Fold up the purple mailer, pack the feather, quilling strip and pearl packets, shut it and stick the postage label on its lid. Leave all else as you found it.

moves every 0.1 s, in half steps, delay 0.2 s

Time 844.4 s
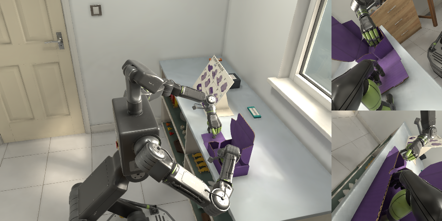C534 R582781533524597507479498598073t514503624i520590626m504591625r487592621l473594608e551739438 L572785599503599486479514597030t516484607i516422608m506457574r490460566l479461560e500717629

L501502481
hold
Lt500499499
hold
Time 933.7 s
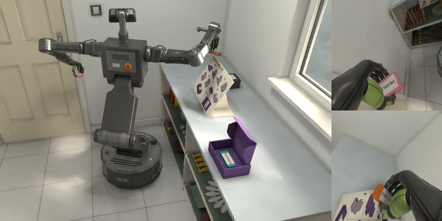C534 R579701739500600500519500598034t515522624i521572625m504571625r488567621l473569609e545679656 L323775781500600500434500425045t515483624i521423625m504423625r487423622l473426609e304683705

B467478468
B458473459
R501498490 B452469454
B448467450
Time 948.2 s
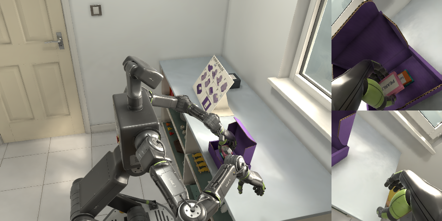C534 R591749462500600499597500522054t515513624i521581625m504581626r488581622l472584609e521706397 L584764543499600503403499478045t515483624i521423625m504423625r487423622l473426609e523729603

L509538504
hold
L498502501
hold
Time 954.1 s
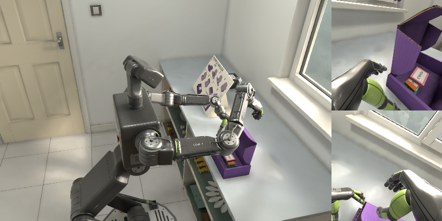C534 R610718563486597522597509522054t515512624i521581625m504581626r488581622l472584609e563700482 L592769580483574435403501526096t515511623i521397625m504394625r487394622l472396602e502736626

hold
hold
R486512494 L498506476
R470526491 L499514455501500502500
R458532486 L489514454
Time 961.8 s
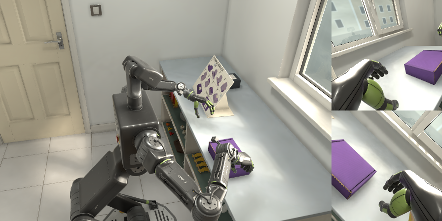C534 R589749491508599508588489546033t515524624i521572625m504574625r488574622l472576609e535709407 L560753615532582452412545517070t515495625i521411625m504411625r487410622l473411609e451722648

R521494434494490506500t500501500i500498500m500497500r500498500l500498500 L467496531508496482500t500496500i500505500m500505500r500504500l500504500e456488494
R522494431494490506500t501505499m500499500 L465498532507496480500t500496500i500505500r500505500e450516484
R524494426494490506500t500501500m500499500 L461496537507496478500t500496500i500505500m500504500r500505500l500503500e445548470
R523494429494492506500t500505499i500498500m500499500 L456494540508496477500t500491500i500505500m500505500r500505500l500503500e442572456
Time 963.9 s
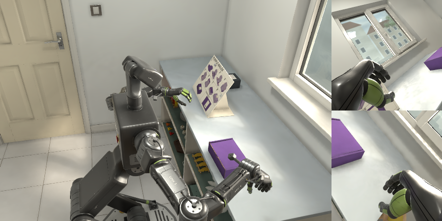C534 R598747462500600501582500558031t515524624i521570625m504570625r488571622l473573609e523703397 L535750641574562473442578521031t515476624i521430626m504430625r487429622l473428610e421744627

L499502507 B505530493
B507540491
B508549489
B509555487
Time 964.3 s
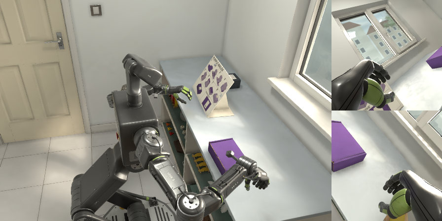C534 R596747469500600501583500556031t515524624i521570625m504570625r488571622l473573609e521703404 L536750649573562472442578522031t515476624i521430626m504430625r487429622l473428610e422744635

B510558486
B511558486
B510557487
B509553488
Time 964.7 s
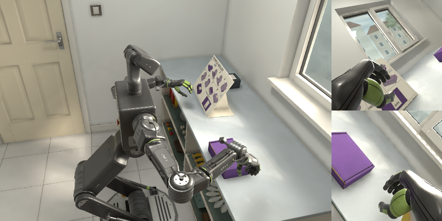C534 R591747489500600501585500553031t515524624i521570625m504570625r488571622l473573609e514703426 L539750671572562469443578524031t515476624i521430626m504430625r487429622l473428610e424744660

B508546489
B507537491
B505527494
B502516496
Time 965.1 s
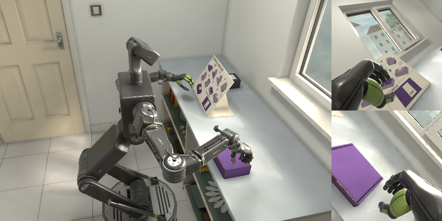C534 R588746508500600500586500550031t515524624i521570625m504570625r488571622l473573609e509703447 L543751692571562466444579526031t515476624i521430626m504430625r487429622l473428610e427744685

B500507498
B499509498
B499519496
B498531492
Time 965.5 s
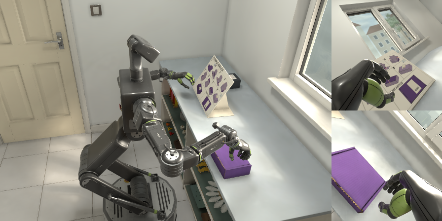C534 R588747512500600501587500549031t515524624i521570625m504570625r488571622l473573609e507703455 L544750696571562466444578527031t515476624i521430626m504430625r487429622l473428610e429744694

R499492514497500499500 B497542490
B496550489
B496556487
B496558486
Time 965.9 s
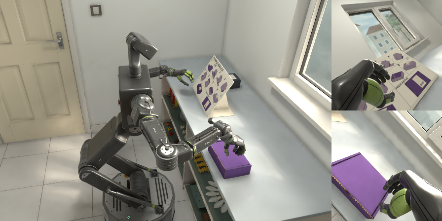C534 R583747523500600500588500547031t515524624i521570625m504570625r488571622l473573609e502703466 L543750709570562464445578528031t515476624i521430626m504430625r487429622l473428610e429744707

B496558486
B496556487
B496552488
B497545489
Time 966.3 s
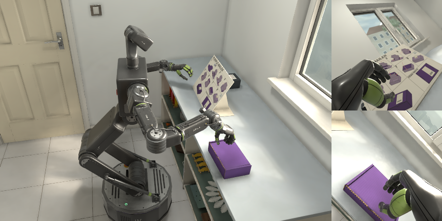C534 R574746543500600500590500543031t515524624i521570625m504570625r488571622l473573609e491703489 L543750730568562461446578531031t515476624i521430626m504430625r487429622l473428610e428744732

B498536491
B498525494
B499513497
R501502493 B500506499
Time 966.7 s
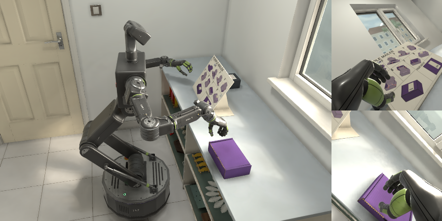C534 R569746559500600500591500540031t515524624i521570625m504570625r488571622l473573609e483703508 L543751746567562459447579532031t515476624i521430626m504430625r487429622l473428610e429744753

B501510497
B502521494
B503533492
B504543490
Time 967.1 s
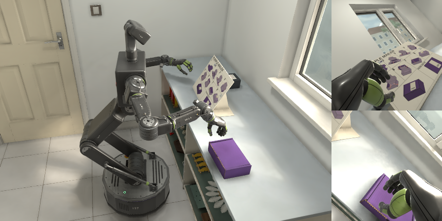C534 R568747560500600501592500539031t515524624i521570625m504570625r488571622l473573609e481703513 L544750748567562459447578533031t515476624i521430626m504430625r487429622l473428610e429744758

B505551487
B506556486
B506558485
B506558485
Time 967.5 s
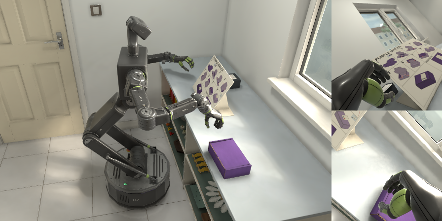C534 R566746578500600500593500536031t515524624i521570625m504570625r488571622l473573609e479703529 L548750766565562456448579534031t515476624i521430626m504430625r487429622l473428610e434744777

B505556486
B505552487
B505545488
B504537490
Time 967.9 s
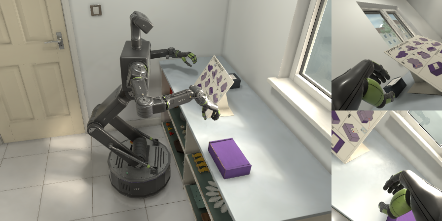C534 R564747598500600500595500532031t515524624i521570625m504570625r488571622l473573609e474703554 L555751787563562453450578537031t515476624i521430626m504430625r487429622l473428610e441744803

B502527493
B501515496
hold
hold
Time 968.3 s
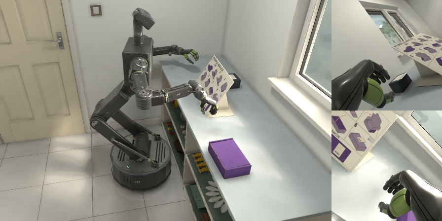C534 R564746610500600500595500530031t515524624i521570625m504570625r488571622l473573609e472703570 L560751799562562451451578538031t515476624i521430626m504430625r487429622l473428610e446744820

hold
hold
hold
hold
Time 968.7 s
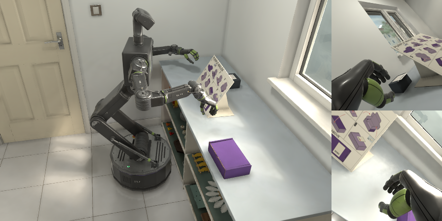C534 R563747608500600500596500529031t515524624i521570625m504570625r488571622l473573609e472703571 L560750798562562452451578538031t515476624i521430626m504430625r487429622l473428610e447744821

hold
hold
L530504475499500498500
L560512452498498496500
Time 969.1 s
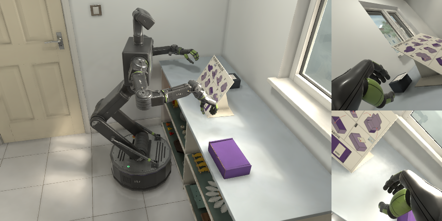C534 R563747609500600500596500530031t515524624i521570625m504570625r488571622l473573609e472703571 L560750799562562452451578538031t515476624i521430626m504430625r487429622l473428610e447744821

L572514443497498495500
L571514441497498495500e561526487
L572514443497496495500e563526482
L570516444496496493500e564532470
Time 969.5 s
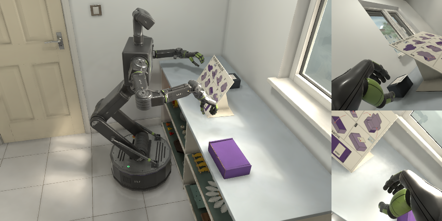C534 R564747609500600500596500530031t515524624i521570625m504570625r488571622l473573609e472703571 L572753789564559451453580536031t515476624i521430626m504430625r487429622l473428610e456748820

L568520445494498494500e565536460
L568522445494498494500i500502500r500501500e567538451
L569526447495498491500t500499501i500501500m500501500e566540442
L563526452495500491500e563536439
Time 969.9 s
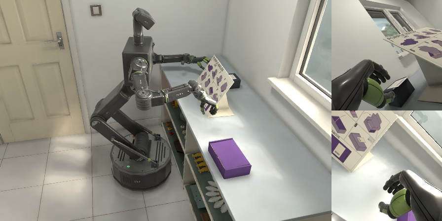C534 R564747609500600500596500530031t515524624i521570625m504570625r488571622l473573609e472703571 L588757776567555450456583533031t515476624i521430626m504430625r487429622l473428610e470754814

L538516470497500495500t500499500e537520460
Le511506487
L498498501
hold
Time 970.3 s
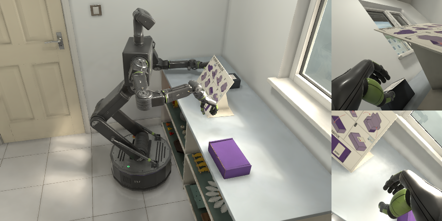C534 R564747609500600500596500530031t515524624i521570625m504570625r488571622l473573609e472703571 L599762768569551448460586530029t515475625i521431626m504431625r487430622l473428610e483761802

hold
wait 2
L497498504
hold
L498498501
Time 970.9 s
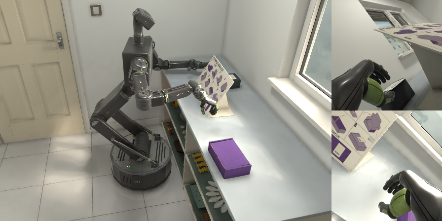C534 R564747609500600500596500530031t515524624i521570625m504570625r488571622l473573609e472703571 L599762768569551449460586530029t515475624i521431626m504431625r487430622l473428610e483761802

hold
hold
L510510490494498494500
L521522480492498489500t500499500i500502500r500502500l499503500
L525520475493500492500t501495499i500504499m500502499
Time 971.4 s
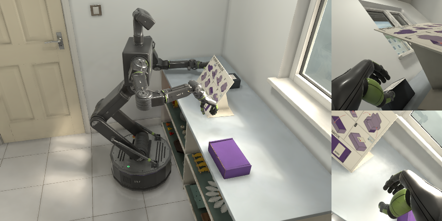C534 R564747609500600500596500530031t515524624i521570625m504570625r488571622l473573609e472703571 L599762768570550449460587530029t515475624i521431626m504431625r487430622l473428610e483761802

L524508478497500495500t501500500i500501500m500501500
L524504480t500496499i500502499m500502499
L525500482t500499500i500502500m500503500r500503500l500502500
L525498482t500497500m500501500
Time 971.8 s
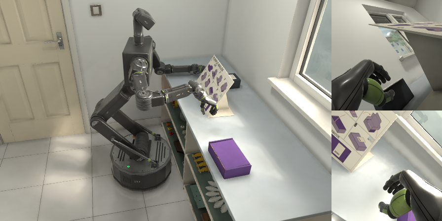C534 R564747609500600500596500530031t515524624i521570625m504570625r488571622l473573609e472703571 L605765762573543447465590526025t516473624i521433625m504432625r488432622l472431610e488765792

L523500483t500494499i500503500m500501500
L513498491t500501500i501500500
Lt500497500i500502500m500502500
Lt500501500i500501500m500499500
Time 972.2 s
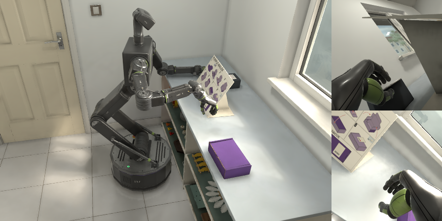C534 R564747609500600500596500530031t515524624i521570625m504570625r488571622l473573609e472703571 L611766759573544447465590526018t515468623i521436625m504434625r488435622l472432610e494765789

Lt500496499i500503499m500501500r500505500l500506500
Lt500498501i500504501m500504501r500506500
Li500503500r500506500l500507500
Li500504500m500505500r500506500l500507500
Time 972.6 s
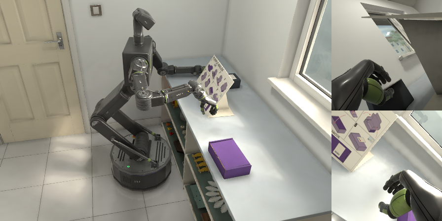C534 R564747609500600500596500530031t515524624i521570625m504570625r488571622l473573609e472703571 L611765759573544447465590526016t515467623i521438625m504435625r488438622l472436610e495765788

Lt500496500i500506500m500506500r500506500l500507500
Lt500495500i500504500m500506500r500506499l501506499
Lt500495500i500505500m500506500r500505499
Lt499495500i500505500m500506500r500503500
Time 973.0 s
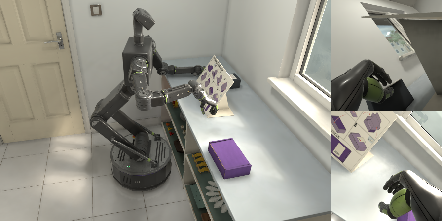C534 R564747609500600500596500530031t515524624i521570625m504570625r488571622l473573609e472703571 L611765759573544447465590526007t516465624i521444626m504442626r487445622l472444610e495765788

Lt499495500r500501500
Lt500497499i500502499m500502499l500504500
Lt501492497i500504498m500502498r500502499
Lt501488495i499506497m500503497
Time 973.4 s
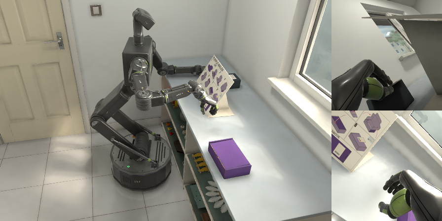C534 R564747609500600500596500530031t515524624i521570625m504570625r488571622l473573609e472703571 L610765759573543447465590526001t515463626i521447626m504446627r487448622l473447609e495765788

Lt501488495i499507497
Lt501489496m500504498r501502499
Lt501490497r501502499
hold
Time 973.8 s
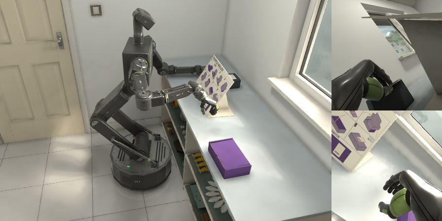C534 R564747609500600500596500530031t515524624i521570625m504570625r488571622l473573609e472703571 L611765758573543447465590526000t515460624i521447626m504446625r487449622l473451609e495765788

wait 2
L494484501e492496515
L488468499e486494525
L481452499e482492530
L479442500e483488532
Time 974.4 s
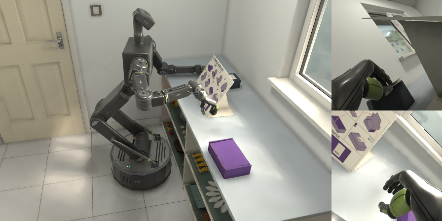C534 R564747609500600500596500530031t515524624i521570625m504570625r488571622l473573609e472703571 L610763758573544447465590526000t515459624i521447625m504448625r488450621l473451609e494765789

L480436504e485482540
L478434510
L475432516
L474438519
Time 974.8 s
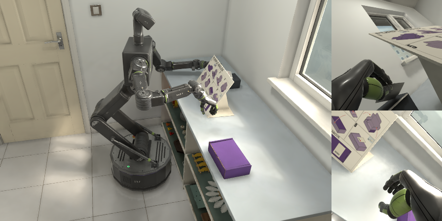C534 R564747609500600500596500530031t515524624i521570625m504570625r488571622l473573609e472703571 L606751759573544447465590526000t515458624i521447625m504448625r488450621l473451609e490762797

L483462514
L494484506
L498496501
hold
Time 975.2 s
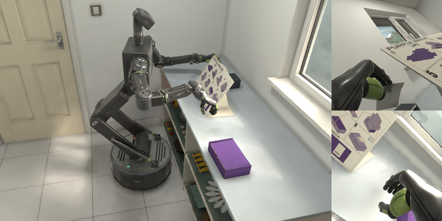C534 R564747609500600500596500530031t515524624i521570625m504570625r488571622l473573609e472703571 L602741762573544447465590526000t515458624i521447625m504448625r488450621l473451609e487757806

L496498505
L486498525
L475498550
L467498561e465492523
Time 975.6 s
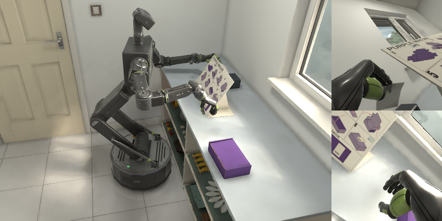C534 R564747609500600500596500530031t515524624i521570625m504570625r488571622l473573609e472703571 L601741762573544447465590526000t515458624i521447625m504448625r488450621l473451609e487757806

L462498559
L455498556
L447498553
L435496548500502500500
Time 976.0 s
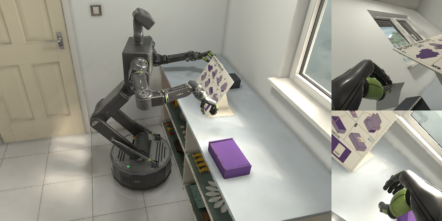C534 R564747609500600500596500530031t515524624i521570625m504570625r488571622l473573609e472703571 L594741775573544447465590526000t515458624i521447625m504448625r488450621l473451609e480756810

L425496543501504502500e432488521
L416496534501508502500e426486519
L410498526501510502500e426486510
L407498516502512504500e426486506
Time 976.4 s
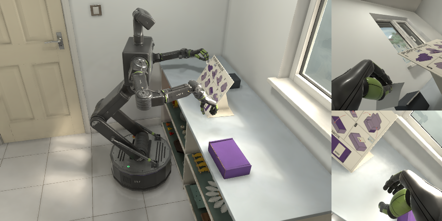C534 R564747609500600500596500530031t515524624i521570625m504570625r488571622l473573609e472703571 L579741785571544446465590527000t515458624i521447625m504448625r488450621l473451609e467754814

L411498507502514504500e433486502
L446498502501510502500
L482498501
L499500498
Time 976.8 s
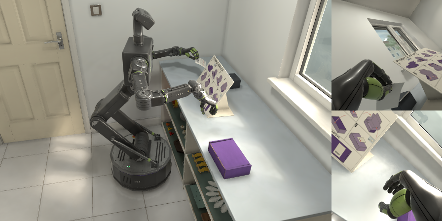C534 R563747609500600500596500530031t515524624i521570625m504570625r488571622l473573609e472703571 L560741788566547441465588531000t515458624i521447625m504448625r488450621l473451609e450751816

Lt502492497i500508497
hold
hold
B497497503
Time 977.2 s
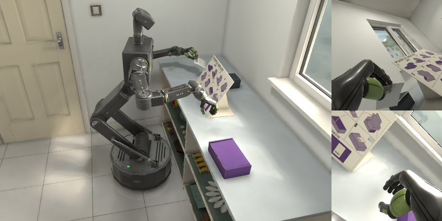C534 R563747609500600500596500530031t515524624i521570625m504570625r488571622l473573609e472703571 L559741788565547440466588532000t515459624i521448625m504448625r488450621l473451609e449751815

B489490510
B478480521
B468471530
B461465536
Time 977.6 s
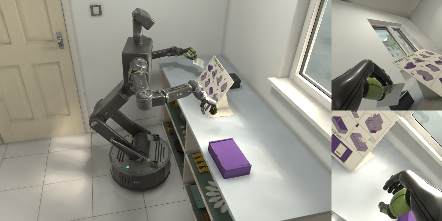C534 R563747610500600500595501532031t515524624i521570625m504570625r488571622l473573609e472703569 L555741789566547441465588530000t516459624i522448625m504448625r488450621l473451609e445751814

B459463538
B461464538
L506502503 B467469533
B475477524
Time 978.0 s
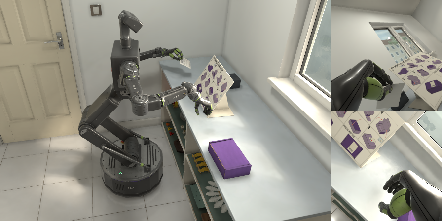C534 R554746606500600500591500542031t515524624i521570625m504570625r488571622l473573609e469702558 L526740783573546449462589527000t516459624i522448625m504448625r488450621l473451609e417751799

B486487514
B496495505
B500495500
B500490500
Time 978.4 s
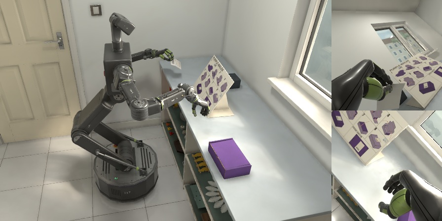C534 R550747605500600501588499548031t515524624i521570625m504570625r488571622l473573609e469703550 L511740779576546454460589524000t516459624i522448625m504448625r488450621l473451609e399751786

B500484502
B500477503
B499471504
B499466505
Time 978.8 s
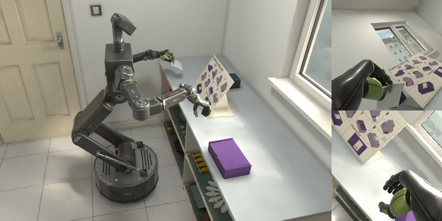C534 R552746601500600500588500548031t515524624i521570625m504570625r488571622l473573609e470703546 L512741776576546454460589524000t516459624i522448625m504448625r488450621l473451609e399751782

B499461506
B499457506
B499453506
B499448507
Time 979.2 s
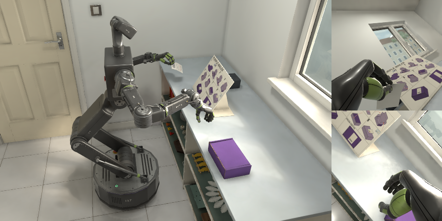C534 R555747587500600500587500549031t515524624i521570625m504570625r488571622l473573609e474703532 L513741761576546455460589523000t516459624i522448625m504448625r488450621l473451609e399751767

B499444508
B500441508
B500438508
B499436509
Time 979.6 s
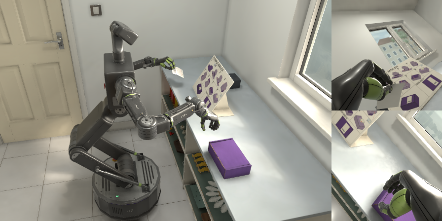C534 R560746567500600500586500551031t515524624i521570625m504570625r488571622l473573609e480703511 L514741740577546457459589522000t516459624i522448625m504448625r488450621l473451609e400751744

B499435509
B499434509
B499432509
B499432509
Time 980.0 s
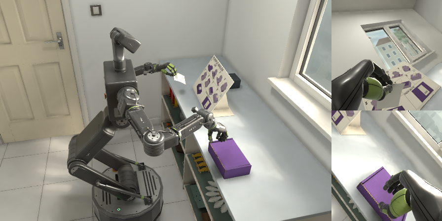C534 R567747542500600500585500553031t515524624i521570625m504570625r488571622l473573609e488703485 L516741714579547459459589521000t516459624i522448625m504448625r488450621l473451609e402751715

B499433509
B499433509
B499434509
B499437509
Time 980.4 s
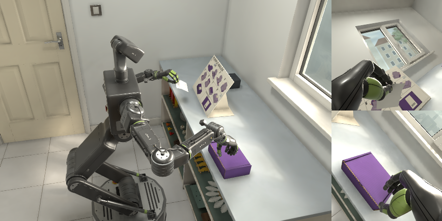C534 R575747517500600500583500556031t515524624i521570625m504570625r488571622l473573609e497703457 L519740687580547462458588520000t516459624i522448625m504448625r488450621l473451609e405751685

B499440509
B499442508
B499445507
B500449507
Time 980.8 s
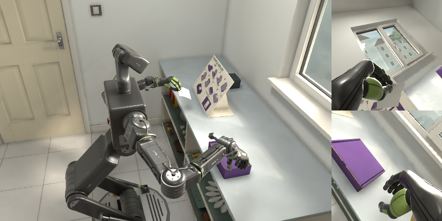C534 R583747493500600500581500558031t515524624i521570625m504570625r488571622l473573609e507703431 L522740662581547464458588519000t516459624i522448625m504448625r488450621l473451609e409751657

B500453507
B499458506
B499463505
B499468504
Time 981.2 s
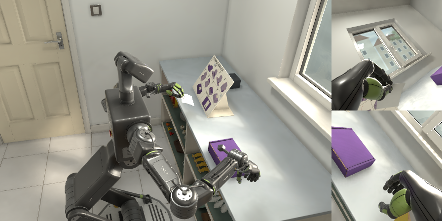C534 R590747475500600500580500560031t515524624i521570625m504570625r488571622l473573609e516703411 L526740642581547466457588518000t516459624i522448625m504448625r488450621l473451609e412751633

B499473504
B500479503
B500485502
B500490501
